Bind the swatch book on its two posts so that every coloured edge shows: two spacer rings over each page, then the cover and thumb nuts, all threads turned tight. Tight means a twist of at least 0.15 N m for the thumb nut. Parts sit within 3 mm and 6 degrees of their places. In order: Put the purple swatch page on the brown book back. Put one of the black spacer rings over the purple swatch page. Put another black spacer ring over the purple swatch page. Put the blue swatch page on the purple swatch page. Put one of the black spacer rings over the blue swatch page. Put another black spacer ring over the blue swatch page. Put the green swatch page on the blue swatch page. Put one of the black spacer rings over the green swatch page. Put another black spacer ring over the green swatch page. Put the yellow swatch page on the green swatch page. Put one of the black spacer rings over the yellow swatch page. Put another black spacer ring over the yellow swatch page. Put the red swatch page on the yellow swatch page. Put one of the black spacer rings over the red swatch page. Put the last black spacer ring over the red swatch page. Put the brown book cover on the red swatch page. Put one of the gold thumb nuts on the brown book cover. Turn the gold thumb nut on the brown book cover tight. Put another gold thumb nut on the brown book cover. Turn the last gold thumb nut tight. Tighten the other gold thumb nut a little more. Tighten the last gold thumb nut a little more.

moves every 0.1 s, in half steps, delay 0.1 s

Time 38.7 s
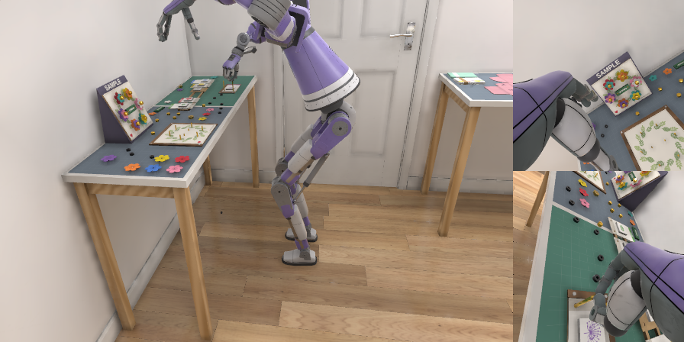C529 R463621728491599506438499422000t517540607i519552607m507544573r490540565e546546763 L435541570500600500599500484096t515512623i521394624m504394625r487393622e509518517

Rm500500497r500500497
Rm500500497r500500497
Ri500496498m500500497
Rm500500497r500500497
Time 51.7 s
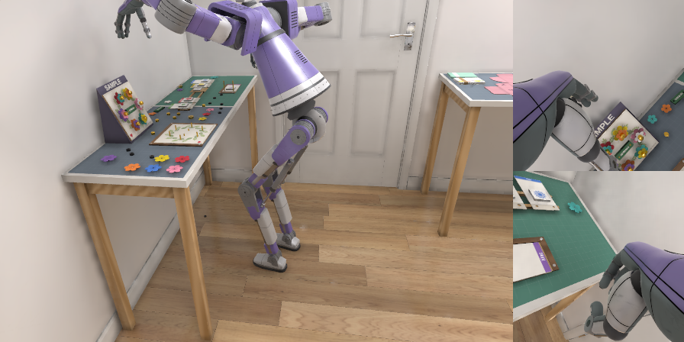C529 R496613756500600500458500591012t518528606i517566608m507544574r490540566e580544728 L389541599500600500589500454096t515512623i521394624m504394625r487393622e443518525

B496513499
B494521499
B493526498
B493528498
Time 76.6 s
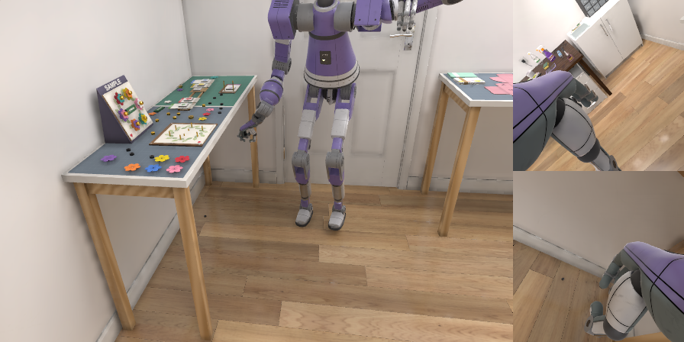C529 R479698697500600500406500535012t518528606i517566608m507544574r490540566e531606743 L624541575500600500535500594096t515512623i521394624m504394625r487393622e691518634

B487486543
B488488536
B490490531
B492492525
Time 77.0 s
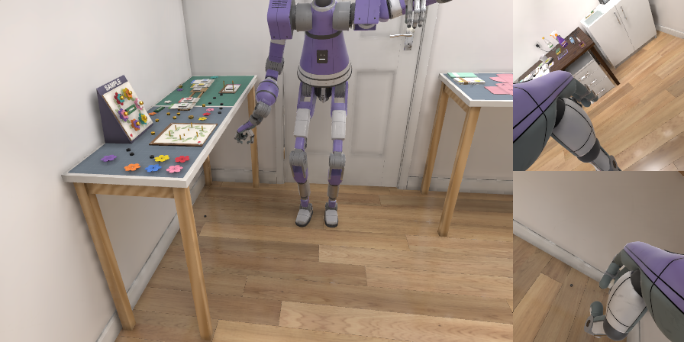C529 R475698692500600500403500523012t518528606i517566608m507544574r490540566e521606744 L635541588500600500524500597096t515512623i521394624m504394625r487393622e694518656

B494494519
B495496513
B497498506
hold
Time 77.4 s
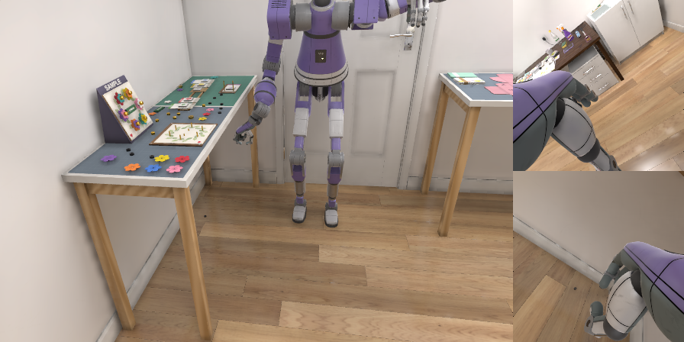C529 R474698690500600500402500518012t518528606i517566608m507544574r490540566e517606744 L639541593500600500519500598096t515512623i521394624m504394625r487393622e695518666

hold
hold
hold
hold
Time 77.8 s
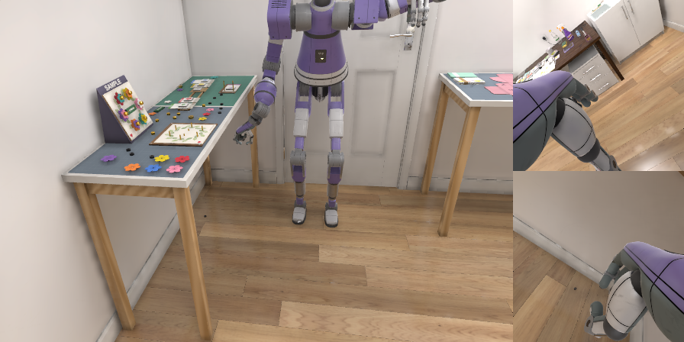C529 R474698690500600500402500518012t518528606i517566608m507544574r490540566e517606744 L639541593500600500519500598096t515512623i521394624m504394625r487393622e695518667

hold
R500504500 L500506500
R500510502e500510500 L500512500e500512498
R502518502e500516500 L500520498e500520496
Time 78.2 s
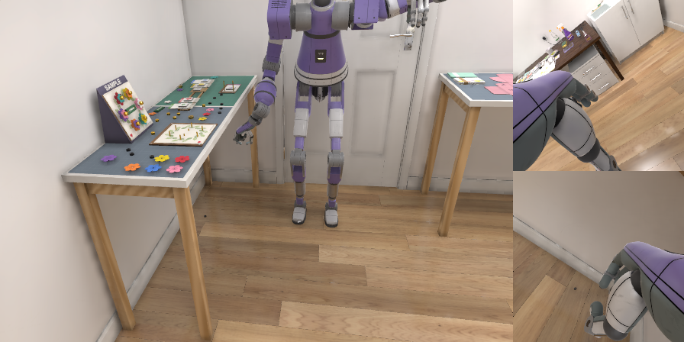C529 R474699690500600500402500518012t518528606i517566608m507544574r490540566e517606744 L639542593500600500519500598096t515512623i521394624m504394625r487393622e695519667

R502524502e500524500 L500526498e498528496
R500530500e500530500 L500530500e501536494
R500536502e500536498 L500538500502500500500e501544492
R500542500500500500500e498538496 L500542500e501550492
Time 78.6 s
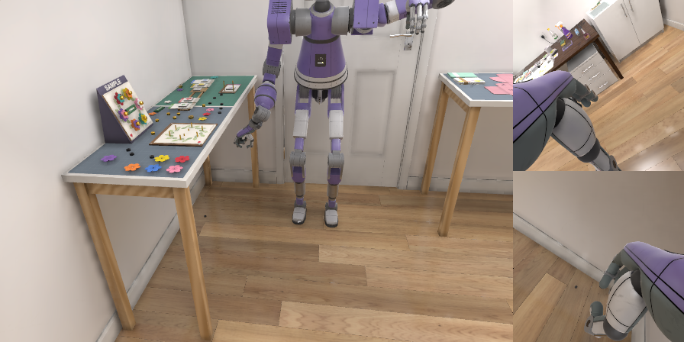C529 R475705690500600500402500518012t518528606i517566608m507544574r490540566e517610744 L639548593500600500518500598096t515512623i521394624m504394625r487393622e695525666

R500550500e499542494 L500550500e503558490
R500554500e501544490 L500554500e505564488
R500548500e501540492 L500548500e503558490
R500540500e500538496 L500542500e501550492
